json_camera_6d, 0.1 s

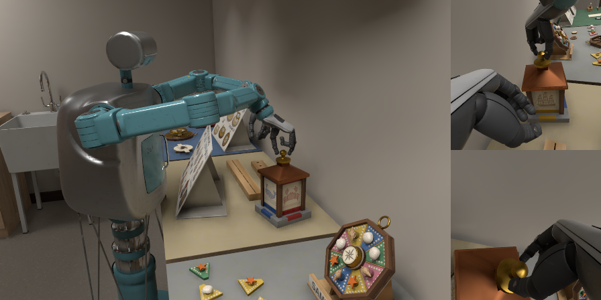R 202 4 1225, 4 95 32, 94 7 -34, 16, tips 14 26 125, 17 69 126, 6 45 69. L 122 -58 1412, -27 96 -9, -79 -16 59, 15, tips 15 -32 124, 21 -62 125, 4 -62 125. Base. Camera 648, -4 -95 -32
{"right": {"position": [0.202, 0.004, 1.225], "rotation": [0.348, -0.311, 0.884, 0.937, 0.074, -0.342], "gripper": 0.016, "thumb": [0.014, 0.026, 0.125], "index": [0.017, 0.069, 0.126], "middle": [0.006, 0.045, 0.069]}, "left": {"position": [0.122, -0.058, 1.412], "rotation": [-0.551, -0.234, -0.801, -0.790, -0.163, 0.591], "gripper": 0.015, "thumb": [0.015, -0.032, 0.124], "index": [0.021, -0.062, 0.125], "middle": [0.004, -0.062, 0.125]}, "base": [0.000, 0.000, 0.000]}

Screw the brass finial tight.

{"right": {"position": [0.202, 0.004, 1.225], "rotation": [0.348, -0.311, 0.884, 0.937, 0.074, -0.342], "gripper": 0.009, "thumb": [0.000, 0.032, 0.124], "index": [0.031, 0.063, 0.125], "middle": [0.006, 0.045, 0.068]}, "left": {"position": [0.122, -0.059, 1.411], "rotation": [-0.551, -0.234, -0.801, -0.790, -0.163, 0.591], "gripper": 0.015, "thumb": [0.015, -0.031, 0.124], "index": [0.021, -0.062, 0.125], "middle": [0.004, -0.062, 0.125]}, "base": [0.000, 0.000, 0.000]}
